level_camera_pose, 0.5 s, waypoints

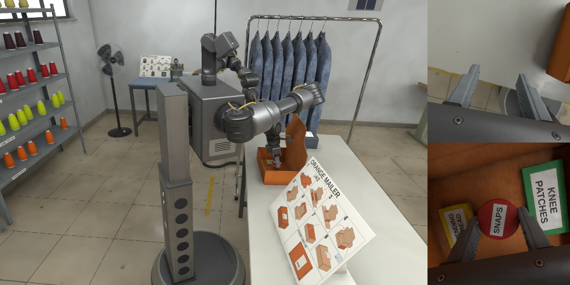R 355 740 1226, 24 97 0, -1 0 -100, 50. L 270 645 1488, 26 97 0, -1 0 -100, 49. Base. Camera 795, 1 45 89, 100 -2 0
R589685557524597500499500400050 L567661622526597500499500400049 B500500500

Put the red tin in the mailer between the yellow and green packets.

R589694556524597500499500400061 L568661622
